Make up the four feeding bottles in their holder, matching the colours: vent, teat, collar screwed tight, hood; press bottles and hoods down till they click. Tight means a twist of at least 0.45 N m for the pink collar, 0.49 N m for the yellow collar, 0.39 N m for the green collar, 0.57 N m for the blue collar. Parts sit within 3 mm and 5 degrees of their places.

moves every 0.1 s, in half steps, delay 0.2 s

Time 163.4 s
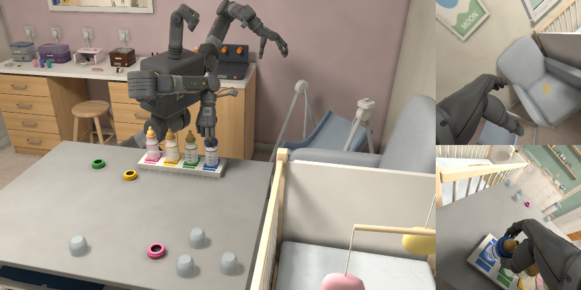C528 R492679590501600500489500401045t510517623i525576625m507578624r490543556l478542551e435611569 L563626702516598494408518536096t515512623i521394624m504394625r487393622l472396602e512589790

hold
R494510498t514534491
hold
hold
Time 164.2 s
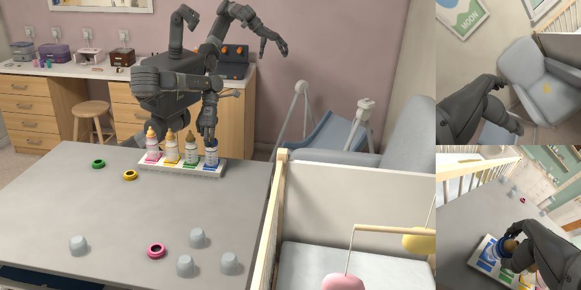C528 R492679590501600499480500402045t509517624i525576625m506578625r490543556l478542551e437609570 L563625702516598494409518536096t515512623i521394624m504394625r487393622l472396602e512589791

R496512498502530502500
R496510498502524500500t516535490i496483496e516492509
R494510498502518500500e512488510
Re506496504
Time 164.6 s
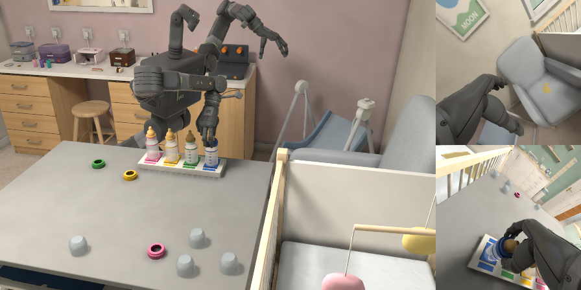C528 R492679590500600500466500406045t508517623i526576625m506578625r490543556l478542551e440609571 L563626702516598494408518536096t515512623i521394624m504394625r487393622l472396602e512589790

Rt519535489
hold
hold
R498508500502488500500t514524495i497489498m499489497
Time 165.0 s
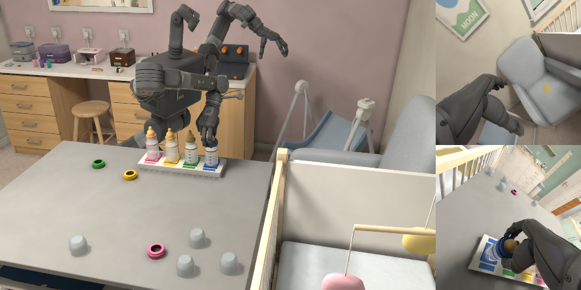C528 R492679590500600500461500408045t508517623i526576625m506578625r490543556l478542551e440607572 L563626702516598494408517536096t515512623i521394624m504394625r487393622l472396602e512589790

R500506500500472502500t503506500i499497500m500497500
R500506500500476500500t499499500i500501500m500501500
R502504498t497499500
R502498498t497499500i500501500m500502500
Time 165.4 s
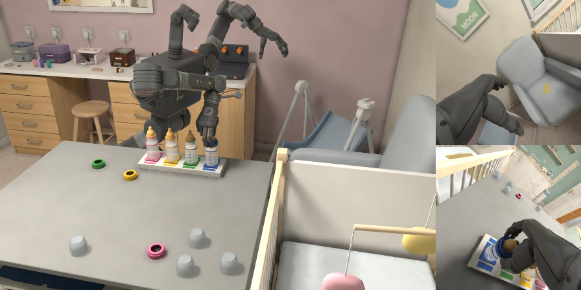C528 R492679590500600499474499404047t511516624i525577625m506579625r490543556l478542551e439607572 L563625702516598494409518536096t515512623i521394624m504394625r487393622l472396602e512589790

R500486498t499498500i500502500m500502500
R496458496t501493500i500506500m500507500r500499502l500499501
R492432488t504488500i499511500m500512500r500497503l501498505e467460515
R487412467500502500500t505490500i499511500m500511500r500498506l500499504e447450518
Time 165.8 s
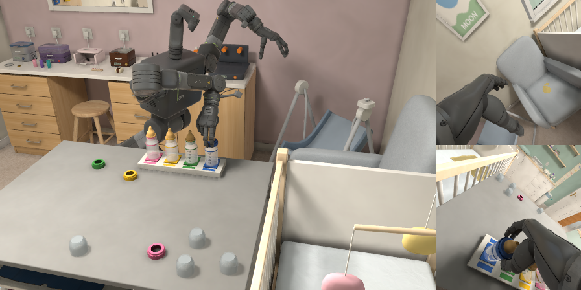C528 R492677590500600500475500403052t508513624i525579625m506581625r490543556l478542551e438607571 L563626702516598494408517536096t515512623i521394624m504394625r487393622l472396602e512590790

R480410447t505495500i499507500m500505500r500499504l501498504e434468509
R471438421502504500500m500499500r500500503l501499504e426504491
R464474398500506500500r500500502l501499504e425528481
R459510382m500499500r500500502l500501503e427552473
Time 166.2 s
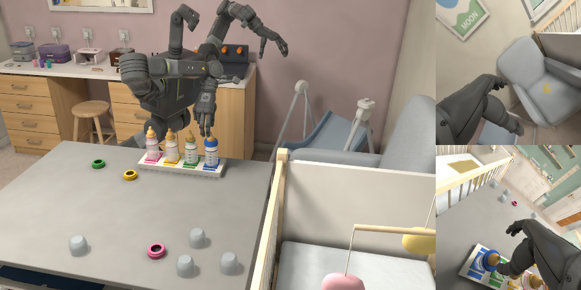C528 R489660582500600500474500404074t514503624i524591625m506592625r490540561l478539556e428600574 L563625702516598494408518536096t515512623i521394624m504394625r487393622l472396602e512589790

R457532378500504500500r500500502l500500502e435568471
R455546376500506500500r500500502e437564477
R455548376498506500500r500500502
R457548378498506500500
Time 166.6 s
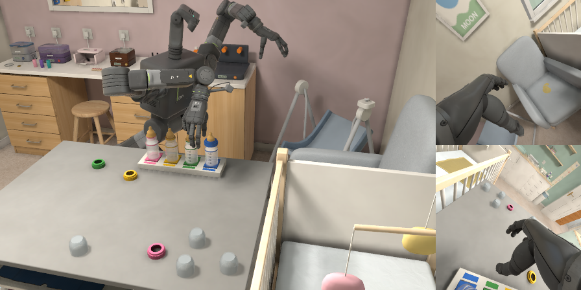C528 R481663559500600501470501405073t515503624i524591625m506591625r490540564l478539559e413609569 L563625702516598494409518536096t515512623i521394624m504394625r487393622l472396602e512590791

R457548376
R459548376498504500500e468558491
R459548378496506500500e478556491
R457550376496506500500e490546492
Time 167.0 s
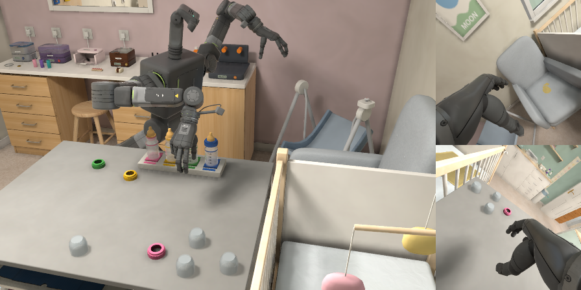C528 R472673533500600502467502406073t515503624i524591625m506591625r490540566l478539560e403620566 L563625702516598494409518536096t515512623i521394624m504394625r487393622l472396602e512590791

R459546378498506500500
R459546378498506500500
R459548378
R459548378498504500500
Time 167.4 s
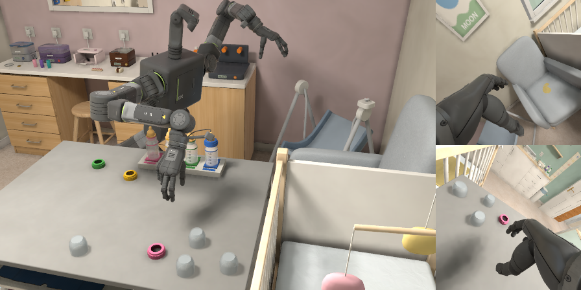C528 R463683508500600502463501407073t515503624i524591625m506591625r490540566l478539560e400629565 L563625701517598494409518536096t515512623i521394624m504394625r487393622l472396602e512589791

R461548378498506500500
R466544391
R474540409496504498500
R482528439
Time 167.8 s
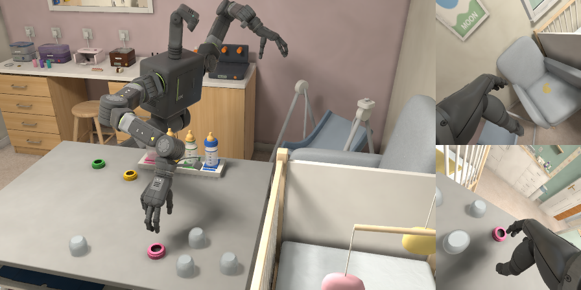C528 R454693483499600502459501409073t515503624i524591625m506591625r490540566l478539560e408633563 L563625701517598494409518536096t515512623i521394624m504394625r487393622l472396602e512589791

R491516466
R499506486
hold
hold
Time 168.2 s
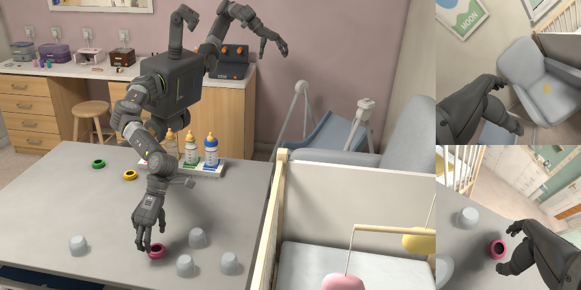C528 R451698472500600501458501409073t515503624i524591625m506591625r490540566l478539560e419638561 L563625701516598494409518536096t515512623i521394624m504394625r487393622l472396602e512589791

hold
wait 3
R502496502
hold
hold
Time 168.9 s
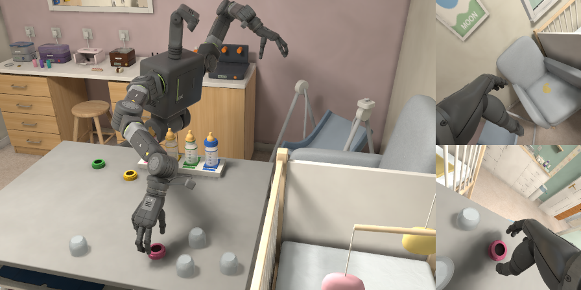C528 R451699471500600500458500409073t515503624i524591625m506591625r490540566l478539560e420638561 L563625701516598494409517536096t515512623i521394624m504394625r487393622l472396602e512589790

hold
R502508502t500507500i500495500m500495500
R502518502
R502530502t500507500i500495500m500495500
R500534502t500506500i500495500m500495500
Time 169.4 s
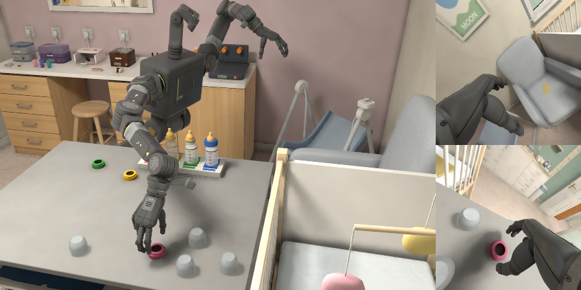C528 R451699471500600500458500409071t515504624i524590625m506590625r490540566l478539560e420638561 L563625701516598494409517536096t515512623i521394624m504394625r487393622l472396602e512589790

R500532502t500505500i500495500m500495500
R498524502t500505500i500495500m500495500
R500512502t500504500i500495500m500495500
Rt500504500i500495500m500495500
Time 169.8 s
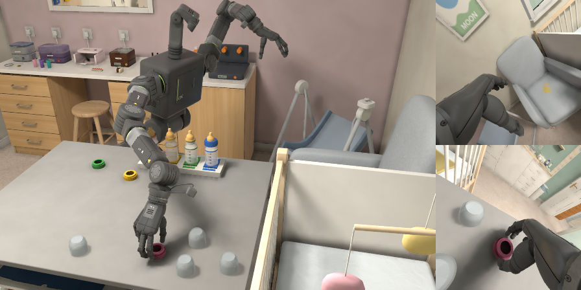C528 R451706471500600500458500409055t515513624i524583625m506583625r490540566l478539560e421642561 L563625701516598494409517536096t515512623i521394624m504394625r487393622l472396602e512589790

R500498502t500499500i500495500m500501500
R500498502500500502500t501504500i499498500m500499500
Rt501514499i499495499m500495499r500501498l501501498
Rt502523497i499491499m500490498r500500497
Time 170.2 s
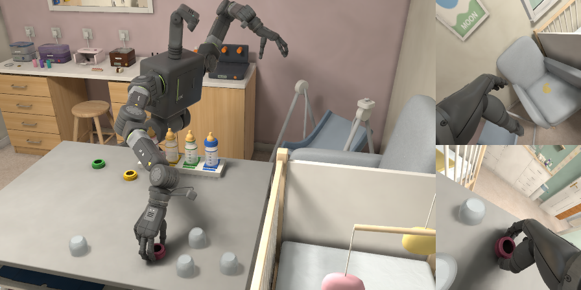C528 R451708471500600500458500409050t515514624i524578626m506579625r490540566l478539560e422643561 L563625701516598494409518536096t515512623i521394624m504394625r487393622l472396602e512589790

R500494504t502523496i499489499m500489498r500500497l501500497
R502488510t502523495i499487498m500487497r500500497l501500497
R509474528r500500497
R516460549t501523495r500500497l500500498
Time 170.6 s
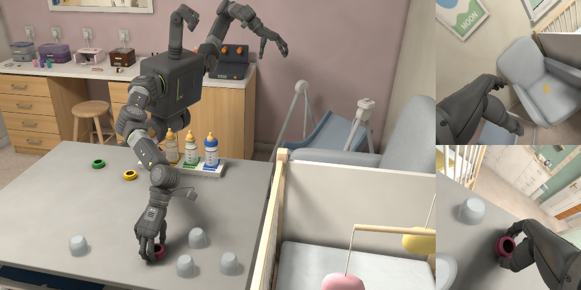C528 R451708472499600500458500409047t515517624i524578626m506579625r490540563l479539558e422643561 L563625701516598494409517536096t515512623i521394624m504394625r487393622l472396602e512589790

R527450577r500500497l500500498e436460507
R536446600e440462508
R542446612r500501498l500501498
R543446618
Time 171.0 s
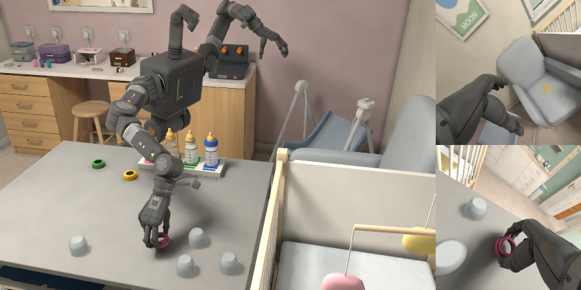C528 R455702480500600500458500409046t515516624i524577625m506578625r490540559l479539554e413637562 L563625701516598494409517536096t515512623i521394624m504394625r487393622l472396602e512589790

R543448618
R543446620r499501499l500501498
R543448618e498480506
R543448618e510474502
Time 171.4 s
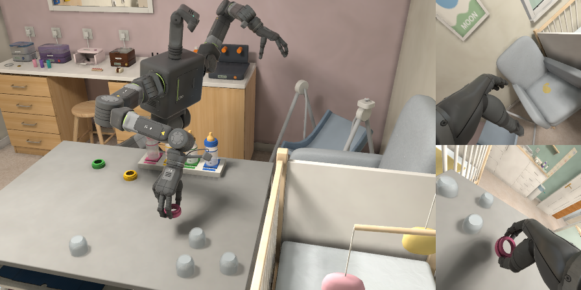C528 R463691503500600499458499409046t515516624i524577625m506578625r490541558l479540553e404633563 L563625701516598494409517536096t515512623i521394624m504394625r487393622l472396602e512589790

R545448620502500500500r500501499e520472501
R543450618e526476499
R545448620e538470500
R545448620e552460502
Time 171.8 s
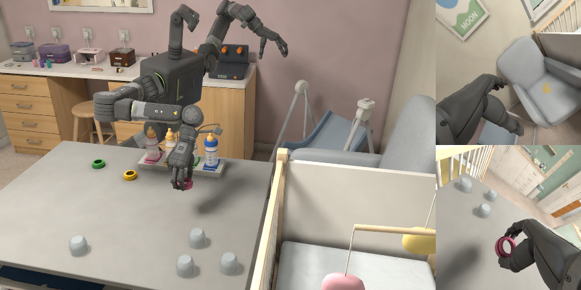C528 R472681527500600499458499409046t515516624i524577625m506578625r490542557l478541551e404629564 L563626702516598494408517536096t515512623i521394624m504394625r487393622l472396602e512590790

R545448618e556442508
R545448620e563422519
R545448620e569408531
R543450618e570402543
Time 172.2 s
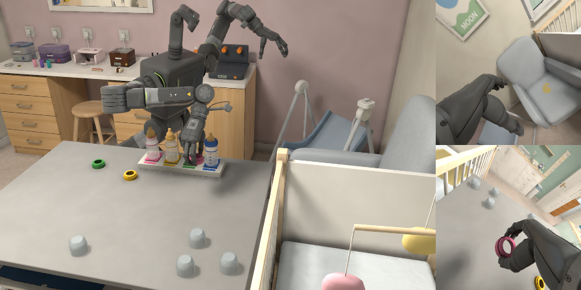C528 R480671551500600499458499409046t515516624i524577625m506578625r490542556l478541551e413621564 L563625702516598494409517536096t515512623i521394624m504394625r487393622l472396602e512589790

R540452608e566412547
R534460591e556436540
R523472565e543458532
R514484539e525472523
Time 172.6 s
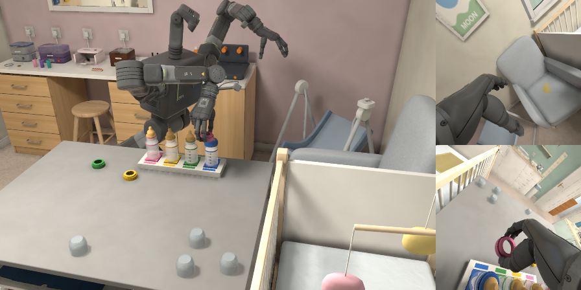C528 R489661573500600499458499409046t515516624i524577625m506578625r490542556l478541551e426602572 L563625702516598494408518536096t515512623i521394624m504394625r487393622l472396602e512589790

R505490516
hold
hold
hold
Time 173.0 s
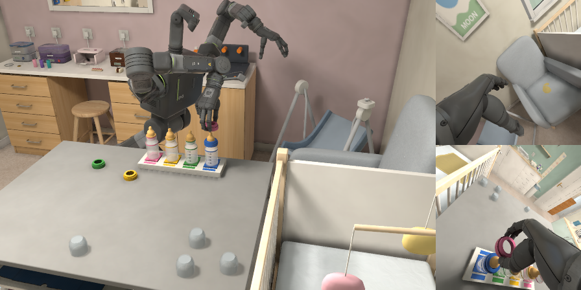C528 R492657583500600500458499409046t515516624i524577625m506578625r490542556l478541551e432596577 L563626702516598494408517536096t515512623i521394624m504394625r487393622l472396602e512589790

hold
hold
hold
R498500498
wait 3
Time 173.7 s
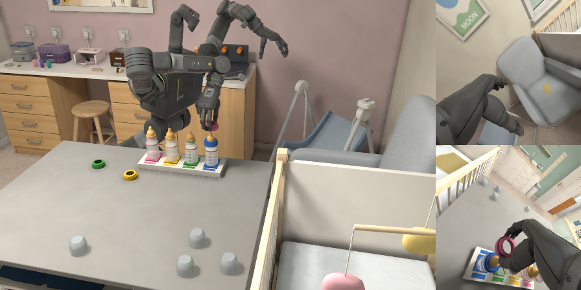C528 R492657583500600500458500409046t515516624i524577625m506578625r490542556l478541551e432596577 L563626702516598494408517536096t515512623i521394624m504394625r487393622l472396602e512589790

B500500497
B499502489
B497504476
B495506462
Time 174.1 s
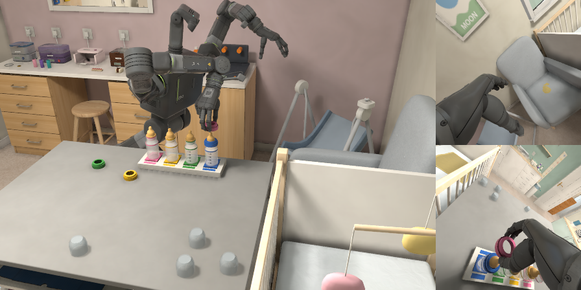C528 R492657583500600500458500409046t515516624i524577625m506578625r490542556l478541551e432596577 L563626701516598494409517537096t515512623i521394624m504394625r487393622l472396602e512589790

R498498502t503524495r500501499l500501500 B494508450
B493510440
B492512432
B491513426
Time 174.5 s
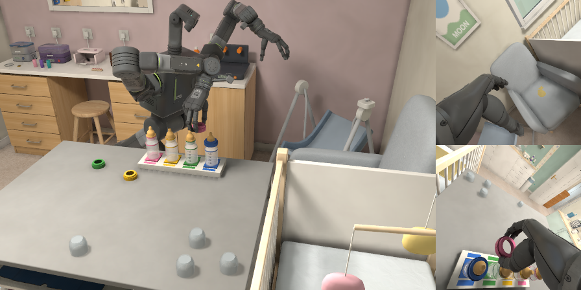C528 R478658581500600500448500415046t515516624i524577625m506578625r490543556l478542551e420596581 L562625690516598492414517547096t515512623i521394624m504394625r487393622l472396602e521589786

B491513423
B491513420
B491514419
B491514422
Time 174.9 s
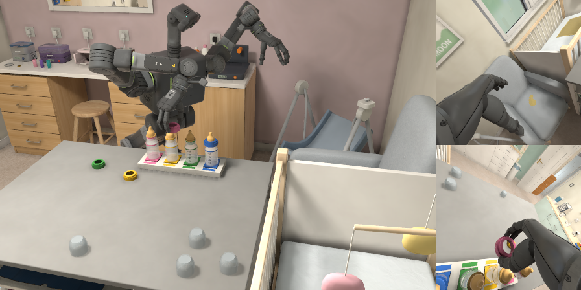C528 R453657582500600500431500428046t516516624i524577625m506578625r490543556l478542551e397596593 L558626671513598489425517564096t515512623i521394624m504394625r487393622l472396602e537589773

B491513427
B492511433
B493509443
B495508452
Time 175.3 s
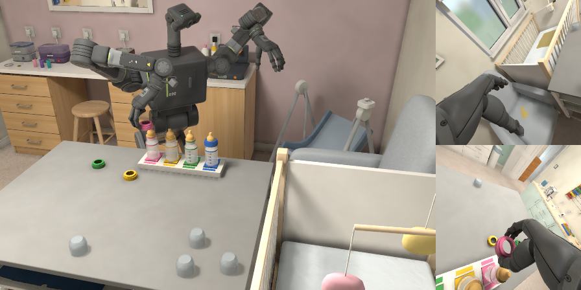C528 R427657588500600500417500445046t516516624i524577625m506578625r490543556l478542551e375596612 L550626652511598486441517579096t515512623i521394624m504394625r487393622l472396602e552589756

B496506465
B497504478
B499501490
Rt501524494m499489497
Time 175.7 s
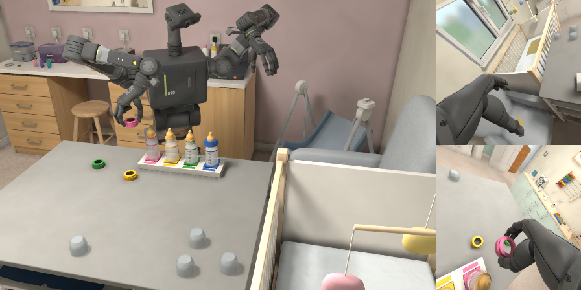C528 R414657594500600500410500456046t516516624i524577625m506578625r490543556l478542551e363596626 L543626642509598485452517586096t515512623i521394624m504394625r487393622l472396602e559589744

hold
hold
hold
hold
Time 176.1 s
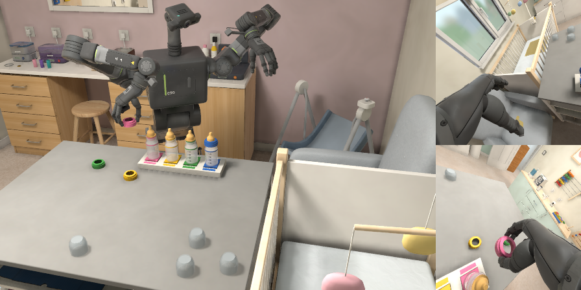C528 R412658594500600500410500457046t515517624i524577625m506578625r490543556l478542551e362596628 L543626641509598485453517586096t515512623i521394624m504394625r487393622l472396602e560589742

R500498502500496500500
R500498502500488500500
R504498504500468500500
R506498504498448500500
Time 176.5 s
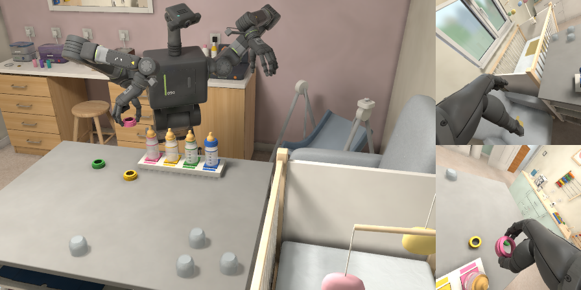C528 R413658595500600500411500455046t515517624i524577625m506578625r490543556l478542551e362596628 L543626641509598485453517586096t515512623i521394624m504394625r487393622l472396602e560589742

R510500506500426498500
R512500508500410498500e435530525
R512498510500400500500e425538533
R514498511498400500500e423548535
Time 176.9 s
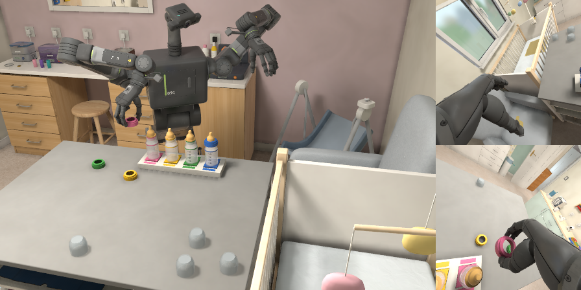C528 R415658595500600501436500423046t515517624i524577625m506578625r490543556l478542551e356599630 L543626641509598485453517586096t515512623i521394624m504394625r487393622l472396602e560589742

R514498509500400500500e423560533
R514500509500398500500e429566533
R514500509500398500500t500523495e439566532
R514500511500400500500e451560528
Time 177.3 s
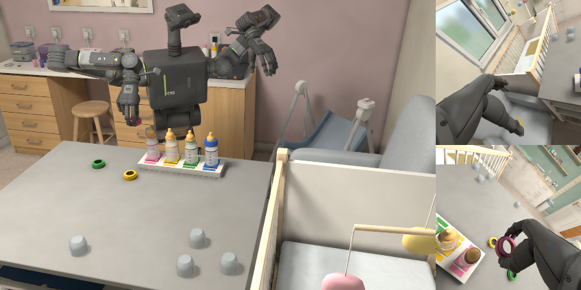C528 R417658597500600500501500400046t515517624i524577625m506578625r490543556l478542551e341608637 L543625641509598485453518586096t515512623i521394624m504394625r487393622l472396602e560590742

R516500509500398498500e465552521
R516500507502398498500
R514500507502398500500
R516498509500398500500
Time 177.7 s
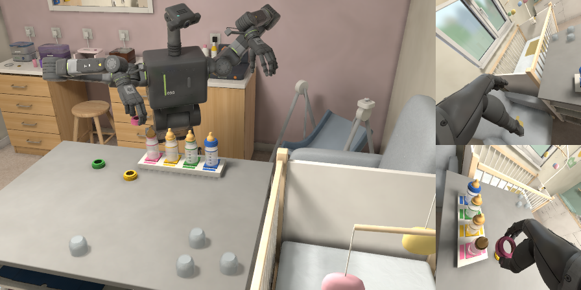C528 R420658599500600500566500425046t514517624i524577625m506579625r490543556l478542551e331620642 L542625641509598485453518586096t515512623i521394624m504394625r487393622l472396602e560589742

R516498509500398498500
R516500509500396500500e534494459
R516500507500396500500e546488450
R518500509500398500500e556486444
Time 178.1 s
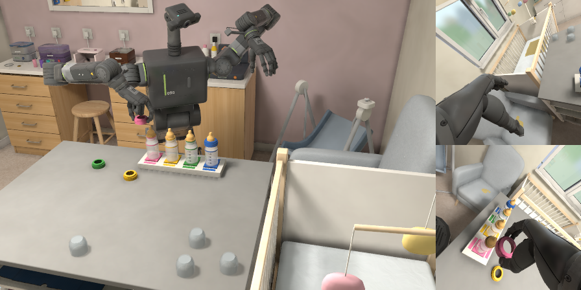C528 R423658601500600500599500487046t514517624i524577625m506579625r490543556l478542551e332624639 L543625641509598485453518586096t515512623i521394624m504394625r487393622l472396602e560589742

R516502509500398500500t503523495
R516504509500398500500
R516514509500402500500e574500443
R514526509500408500500e574502449
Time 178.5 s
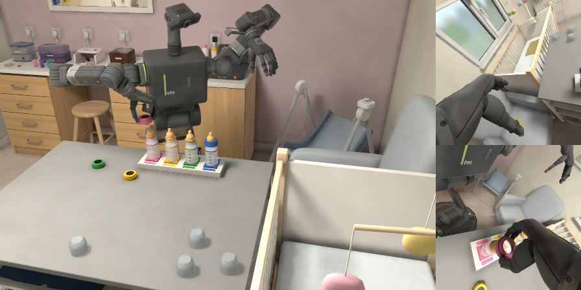C528 R426658602500600500583500555046t514517624i524577625m506578625r490543556l478542551e343621628 L543625641509598485453518586096t515512623i521394624m504394625r487393622l472396602e560589742

R512538508500422500500e562506460
R508546506500438500500
R504540504500458500500
R502526502500476500500
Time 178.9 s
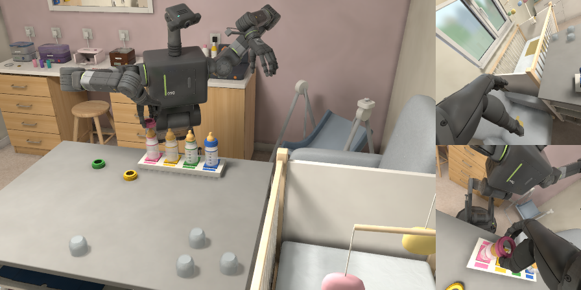C528 R429664604500600500537500593046t514517624i524577625m506578625r490543556l478542551e357622617 L543626641509598485453517586096t515512623i521394624m504394625r487393622l472396602e560590742

R500512504500490500500
hold
hold
hold
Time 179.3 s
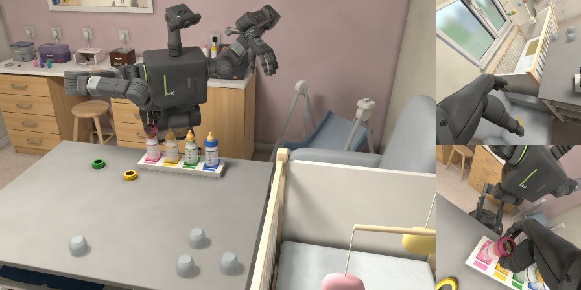C528 R430670604500600501521499598046t514517624i524577625m506578625r490543556l478542551e362625614 L543625641509598485453518586096t515512623i521394624m504394625r487393622l472396602e560590742

hold
R498506502498500500500t502528494i498486498m500486497
R498514504t502529493i498485497
R498522506
R498528504
R498534502
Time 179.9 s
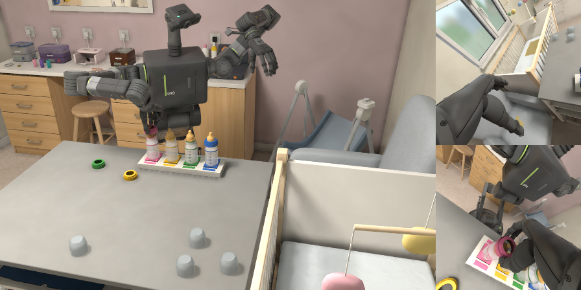C528 R430671604500600500522500598046t514517624i524577625m506578625r490543556l478542551e361625614 L543626641509598485453517586096t515512623i521394624m504394625r487393622l472396602e560590742

R498536500e500510498
R498524502
R498516500
R498516500
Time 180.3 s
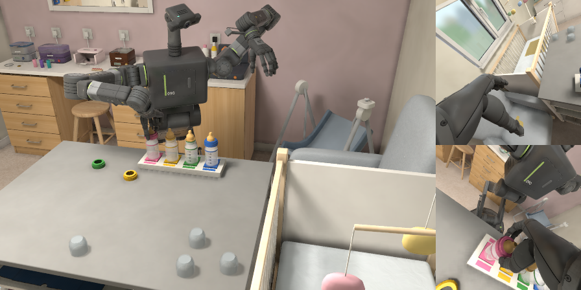C528 R430677605500600500521500598046t514517624i524577625m506578625r490543556l478542551e360628614 L543625641509598485453517586096t515512623i521394624m504394625r487393622l472396602e560590742

hold
hold
hold
R496522500500522500500t503532492i499485497m500485496
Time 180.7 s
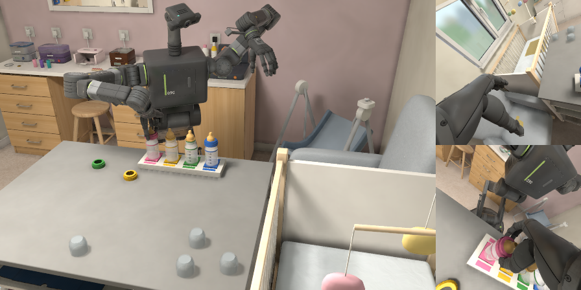C528 R430677605500600499522500598046t514516624i524577625m506578625r490543556l478542551e360628614 L543626641509598485453517586096t515512623i521394624m504394625r487393622l472396602e560589742

R496526498500548500500t504533491i499484497
R496526498500578502500e437512533
R496526498502600502500e424506547
R494526498502612502500e416506559
